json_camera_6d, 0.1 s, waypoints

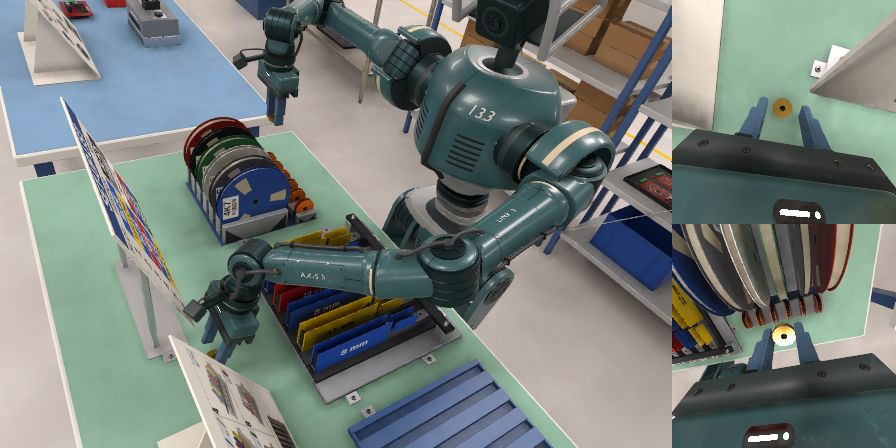R -142 -251 1116, -15 74 66, -51 -63 58, 29. L -217 223 856, -41 78 47, -51 -63 59, 44. Base. Camera 783, 14 -74 -66
{"right": {"position": [-0.142, -0.251, 1.116], "rotation": [-0.845, 0.251, -0.472, -0.513, -0.628, 0.585], "gripper": 0.029}, "left": {"position": [-0.217, 0.223, 0.856], "rotation": [-0.753, 0.004, -0.658, -0.515, -0.626, 0.585], "gripper": 0.044}, "base": [0.000, 0.000, 0.000]}

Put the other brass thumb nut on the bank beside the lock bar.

{"right": {"position": [-0.105, -0.185, 1.081], "rotation": [-0.849, 0.254, -0.464, -0.510, -0.627, 0.590], "gripper": 0.000}, "left": {"position": [-0.220, 0.236, 0.868], "rotation": [-0.759, 0.006, -0.651, -0.510, -0.627, 0.588], "gripper": 0.044}, "base": [0.000, 0.000, 0.000]}
